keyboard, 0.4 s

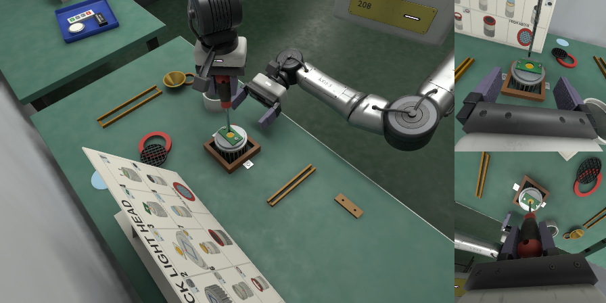R -39 461 492, 0 100 0, -99 0 13, 32. L 13 617 551, -69 26 -68, -70 0 71, 94. Base. Camera 1537, -6 82 57, 100 7 0

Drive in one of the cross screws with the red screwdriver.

R> q4 x32
